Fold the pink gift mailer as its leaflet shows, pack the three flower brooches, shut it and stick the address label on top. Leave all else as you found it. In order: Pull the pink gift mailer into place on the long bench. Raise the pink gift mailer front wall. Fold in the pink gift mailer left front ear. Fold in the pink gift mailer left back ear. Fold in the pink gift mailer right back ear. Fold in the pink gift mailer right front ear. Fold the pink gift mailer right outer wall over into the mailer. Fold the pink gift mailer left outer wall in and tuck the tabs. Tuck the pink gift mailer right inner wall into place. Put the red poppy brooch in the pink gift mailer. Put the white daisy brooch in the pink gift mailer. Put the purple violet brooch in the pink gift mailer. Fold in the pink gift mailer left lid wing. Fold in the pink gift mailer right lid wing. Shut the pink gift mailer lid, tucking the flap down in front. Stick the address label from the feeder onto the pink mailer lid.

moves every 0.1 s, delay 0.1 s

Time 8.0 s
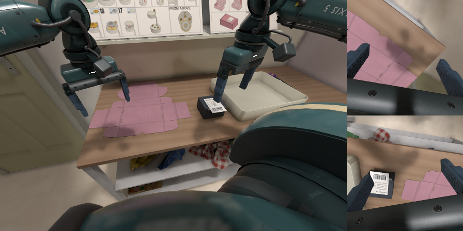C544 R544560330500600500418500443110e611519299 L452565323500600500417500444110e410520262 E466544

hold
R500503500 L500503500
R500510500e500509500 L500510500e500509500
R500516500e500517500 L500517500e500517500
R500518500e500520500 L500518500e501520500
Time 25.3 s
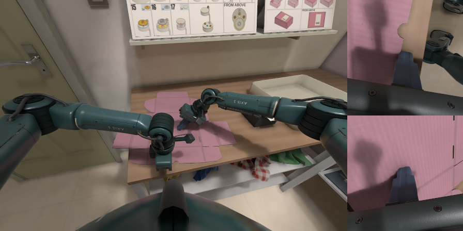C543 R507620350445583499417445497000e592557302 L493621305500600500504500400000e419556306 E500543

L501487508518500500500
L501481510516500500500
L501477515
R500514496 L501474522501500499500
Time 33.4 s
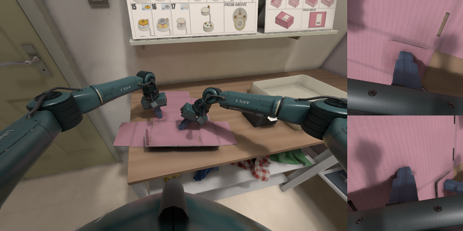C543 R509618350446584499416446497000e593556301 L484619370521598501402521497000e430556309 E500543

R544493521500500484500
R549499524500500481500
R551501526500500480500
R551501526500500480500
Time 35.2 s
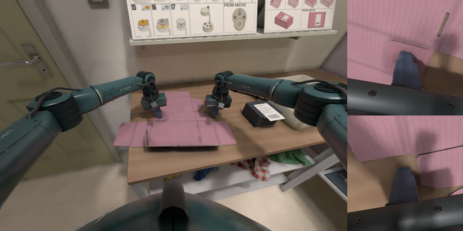C543 R553621371500600500400500498000e585548306 L484619370520598501402520497000e430556309 E500543

R486501499500500501500
R491498500500500508500
R494494501500500516500
R492488501500500519500
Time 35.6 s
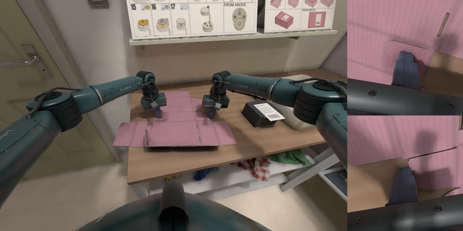C543 R550621370496600500400496499000e586548306 L484619370520598501402520497000e430556309 E500543

R489483501500500516500
R483478500
R475476500500499500500
R467482500500499493500
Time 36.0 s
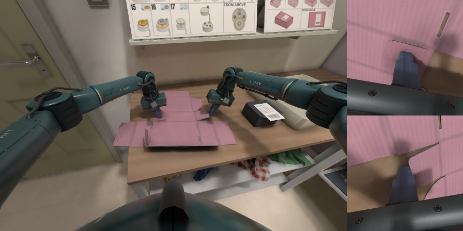C543 R547614370477597501403477500000e591547303 L483619370520598501402520497000e430556309 E500543

R461492500499499491500 L501508500
R463499500
R463507500500500502500
R468517500500501505500
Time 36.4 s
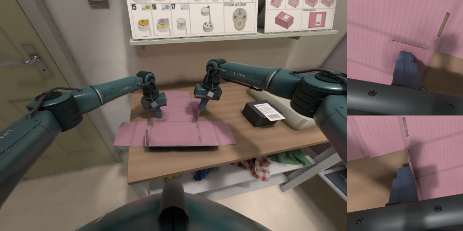C543 R533608370487599500401487498000e580543308 L484619370520598501402521497000e430556309 E500543

R474523501500500505500
R483523501500500504500
R490520501
R496512501500500501500
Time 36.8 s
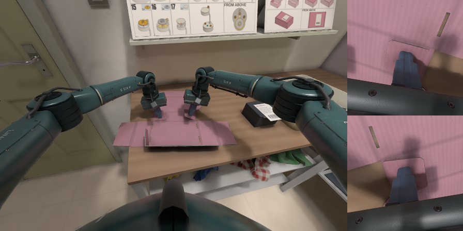C543 R522617370480598500402480499000e574549309 L484619370520598501402520497000e430556309 E500543

hold
hold
hold
hold
R505489501 L496497500
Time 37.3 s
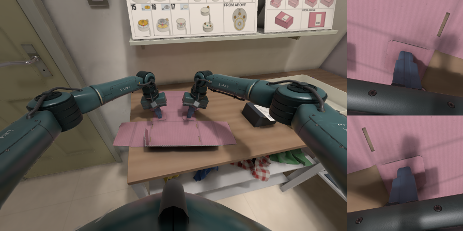C543 R520619370480598500402480499000e573551309 L484619370520598501402520497000e430556309 E500543

R511475501500500499500 L491484500
R518464501500500494500 L485470500500500503500
R518462498500500490500e504471499 L483462500500499507511e494474502
R503474488500500494500 L482463501499492513500e503470503
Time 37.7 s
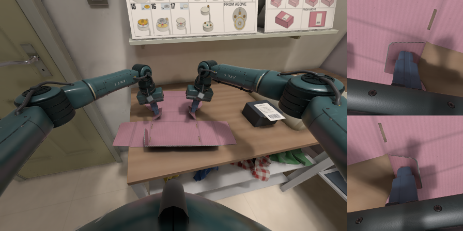C543 R526608370485599500401485499000e576545308 L479610370517599501402517497000e427552308 E500543

R484491476500500501500 L484468501498483516536
R469506470500500510500 L491481501498470511500
R459514469500500517500 L497494502499459504540
R456519468499500519500 L500501501500455500536
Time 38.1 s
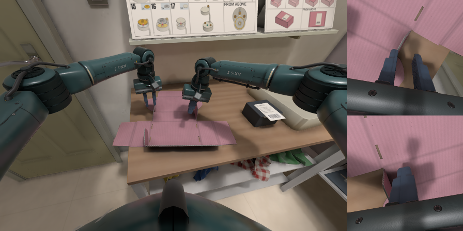C543 R517605359479598501402479499000e581540307 L474599370500600500407500464029e430542309 E500543

R456518468499500520500 L501501501500454499540
R459517469500500519500 L501501501500454500540
R464517473500500517500e506520496 L501501501500454500540
R477519482500500511500 L501503501500456500540
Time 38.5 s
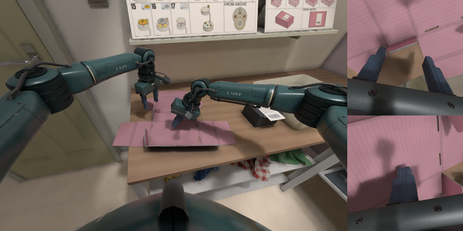C543 R499612346452588500412452499000e587550305 L474599370500600500451500413065e431542310 E500543

R488520491500500505500 L501506500500460500540
R496520497 L501516499500473500500
R499517499 L501525498501487500500
R500512500 L500528498500495500500
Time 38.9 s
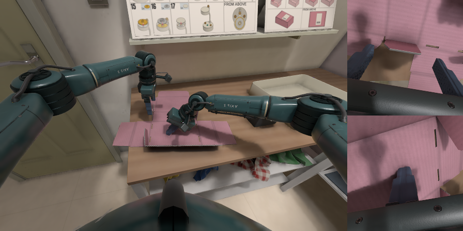C543 R494619342446584500416446499000e587556304 L475604371500600500499500400101e431543310 E500543

R501512500499500500500 L500524499
L500515500
hold
hold
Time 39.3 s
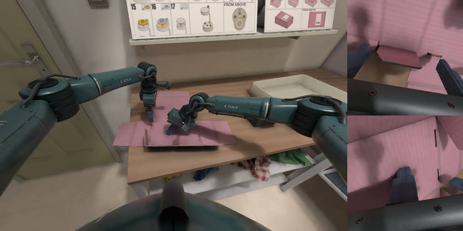C543 R494620342444583500417444499000e587557304 L475612370500600500501500400110e432548310 E500543

hold
hold
hold
L499501502
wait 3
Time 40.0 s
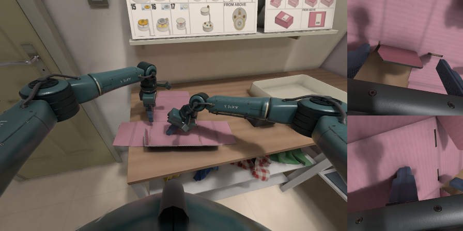C543 R494620342444583500417444499000e587557304 L475612370500600500501500400110e432548310 E500543

L500501494
L500499487499500500500
L500494486497499500500
L500490487495499499500
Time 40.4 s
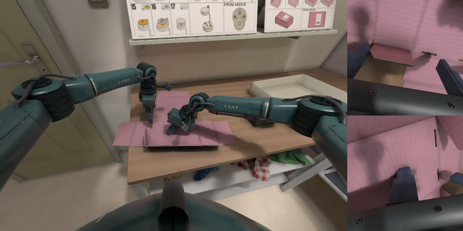C543 R494620342444583500417444499000e587557304 L475611367499600499501499400110e429548309 E500543

L500487485493500499500
L500486481491501500500
L500487477489501500500
L500490474488500500500
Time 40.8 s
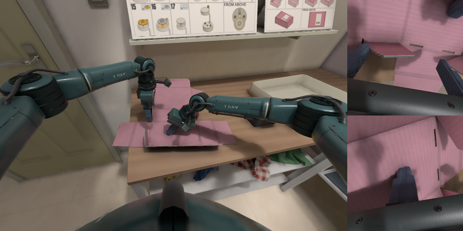C543 R494620342444583500417444499000e587557304 L475604361500600492501492400110e426545309 E500543

L499494472489500500500
L499498471490500500500
L499503472491500500500
L499508474
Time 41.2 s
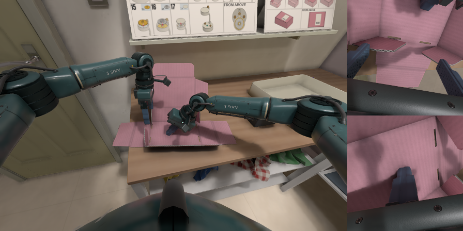C543 R494620343444583500417444499000e587557304 L475599351501598482502482402110e422543308 E500543

L499511477
L498513481497500501494
L497515487502500501500
L496516493506500500487
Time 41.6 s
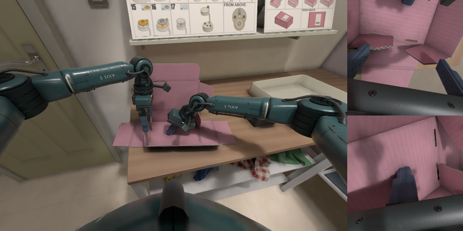C543 R494620343444583500417444499000e587557304 L474601342500598482501482402105e416543306 E500543

L497513499504500500500e491500496
L498512500500500501491
R500511500499500498500 L500512503
L500512504500500500491
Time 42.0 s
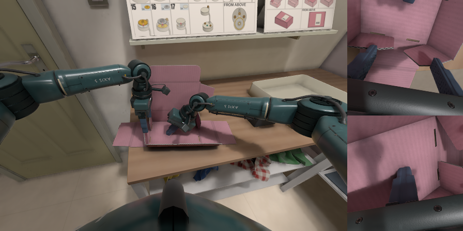C543 R494619343444583500417444499000e587557304 L474602342500599488501488401087e413542305 E500543

L500513504501500500500
L500512503501500500492
L500513504502500500500
L500512504504500500494
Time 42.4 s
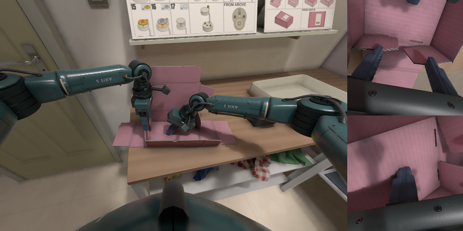C543 R494619343445583500417445499000e587557304 L474602344500599490501490401070e414543305 E500543

L500513504504500500500
L500513502504500499500
L500513502503500499500
L500513501502500500500
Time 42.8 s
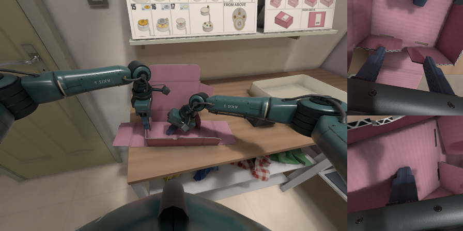C543 R494619343445583500417445499000e587557305 L474603345500600497501497400063e413542305 E500543

hold
L499514499499500500497
hold
hold
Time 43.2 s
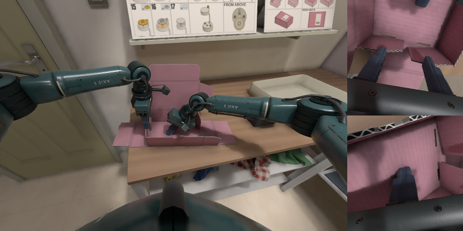C543 R494619343445583500417445499000e587557304 L474603346500600499501499400058e412542305 E500543

hold
hold
R508501501 L500514499499500500486
R516489501 L499515499
R525479500 L499512499
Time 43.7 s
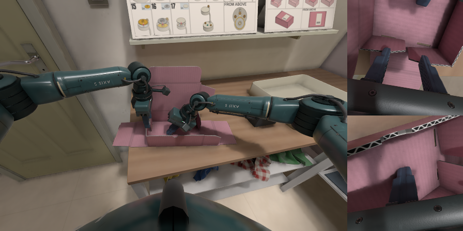C543 R496619342445584500416445499000e588556304 L474604346501600499501499400045e412542304 E500543

R527470498
R534472495
R540475492
R543477489
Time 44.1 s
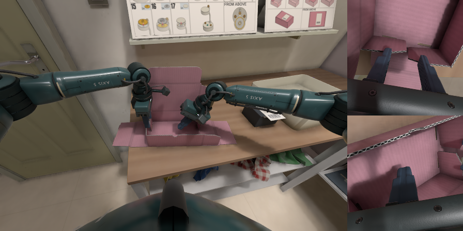C543 R510607340446584500416446499000e599550299 L474604346501600500501500400044e412543304 E500543

R543479487500500498500e534485474
R541485481500500490500
R537492475499499482500
R530499472499499475500
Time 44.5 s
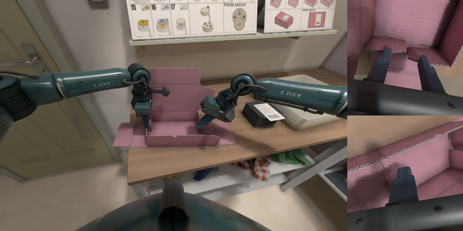C543 R528599333454589501411454499000e612544289 L474604346501600500501500400044e412543304 E500543

R526504472500499471500
R523512475500500474500
R521520480500500481500
R516527496500500493500e500504500
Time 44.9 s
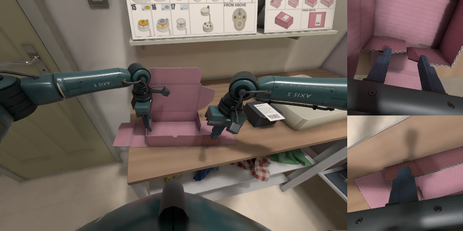C543 R539602321489599500401489498000e613537289 L474604346501600500501500400044e412543304 E500543

R510529513499500504500
R505520529499500508500
R500509538500500508500
R487503538500500508500
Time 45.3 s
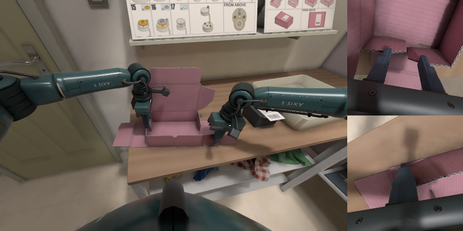C543 R543611328485599500401485498000e613541288 L474604346501600500501500400044e412543304 E500543

R474501533500500508500
R463501521500500508500
R459500509501500509500
R461500494501500508500e489503508
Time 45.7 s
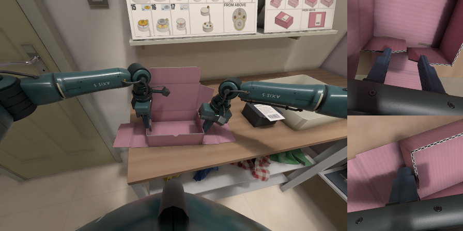C543 R531611339473596499404473498000e606544295 L474604346501600500501500400044e412543304 E500543

R467500484500500506500e493499505
R477500480500500504500e500501500
R487500484e500501500
R500501500500500496500
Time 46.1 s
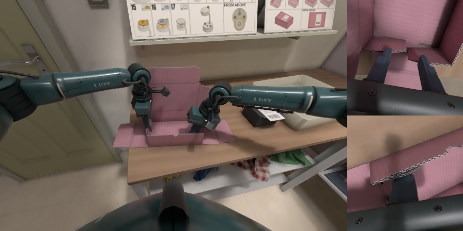C543 R519611333466594500406466498000e602545297 L474605346501600500501500400044e412543304 E500543

R511500515499500488500
R522493524500500484500
R532486524500500484500
R541485517500500487500
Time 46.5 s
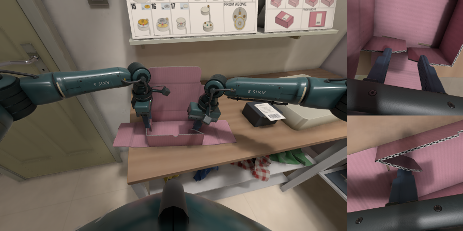C543 R525608339483598500402483498000e598541300 L474604346501600500501500400044e412543304 E500543

R547488508500500489500
R552493502500500492500
R554498501500500495500e527494480
R554505502500500496500
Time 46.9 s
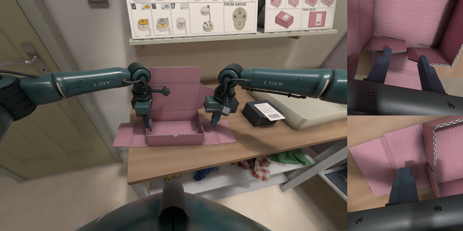C543 R546604342497600500400497498000e603537296 L474604346501600500501500400044e412543304 E500543

R552513502
R548520504
R543525505500500499500
R529527504
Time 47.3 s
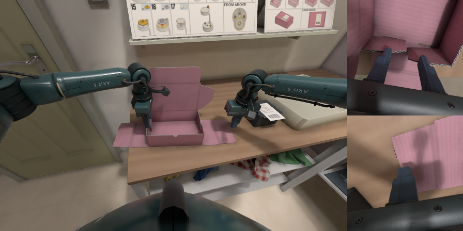C543 R568610343499600500400499498000e614538287 L474604346501600500501500400044e412543304 E500543

R516526503
R506522502
R501519501
R499512500
